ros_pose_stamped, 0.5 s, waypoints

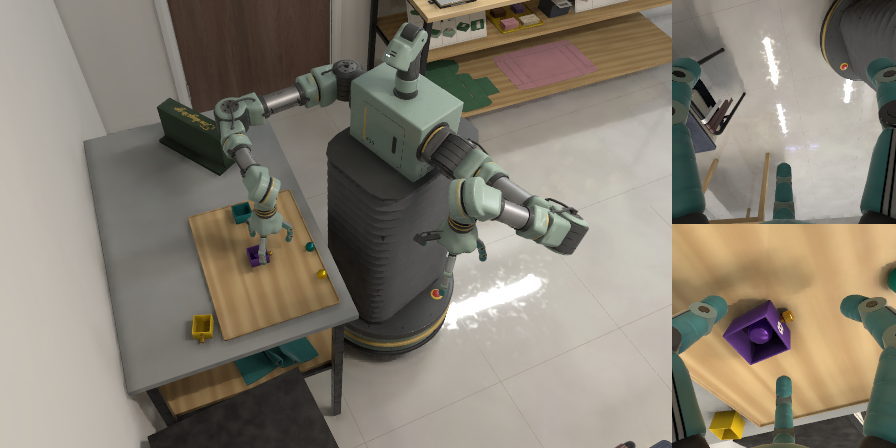R 493 -57 62, 3 -2 -100, -17 99 -2, 107, tips 0 -61 147, 53 30 147, -53 31 147. L 300 428 309, 0 0 -100, 0 -100 0, 142, tips 0 82 147, 71 -41 147, -71 -41 147. Base. Camera 1040 835 1467, -42 -46 -79, -75 67 1
right_pose: {position: {x: 0.4927, y: -0.0574, z: 0.0621}, orientation: {x: -0.085, y: 0.996, z: -0.009, w: 0.016}}
right_gripper: {position: 0.1065}
right_thumb: {thumb_x: 0.0000, thumb_y: -0.0610, thumb_z: 0.1467}
right_index: {index_x: 0.0531, index_y: 0.0302, index_z: 0.1468}
right_middle: {middle_x: -0.0535, middle_y: 0.0308, middle_z: 0.1467}
left_pose: {position: {x: 0.2998, y: 0.4279, z: 0.3090}, orientation: {x: 1.000, y: 0.000, z: 0.000, w: 0.002}}
left_gripper: {position: 0.1421}
left_thumb: {thumb_x: 0.0000, thumb_y: 0.0820, thumb_z: 0.1466}
left_index: {index_x: 0.0711, index_y: -0.0410, index_z: 0.1465}
left_middle: {middle_x: -0.0711, middle_y: -0.0410, middle_z: 0.1465}
base: {forward: 0.0000, left: 0.0000, turn_left: 0.000}

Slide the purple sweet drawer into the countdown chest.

right_pose: {position: {x: 0.4932, y: -0.0568, z: 0.0348}, orientation: {x: -0.081, y: 0.994, z: -0.034, w: 0.070}}
right_gripper: {position: 0.0795}
right_thumb: {thumb_x: 0.0000, thumb_y: -0.0490, thumb_z: 0.1467}
right_index: {index_x: 0.0399, index_y: 0.0234, index_z: 0.1468}
right_middle: {middle_x: -0.0402, middle_y: 0.0227, middle_z: 0.1467}
left_pose: {position: {x: 0.3000, y: 0.4279, z: 0.3090}, orientation: {x: 1.000, y: 0.000, z: -0.001, w: 0.001}}
base: {forward: -0.0001, left: 0.0001, turn_left: 0.000}
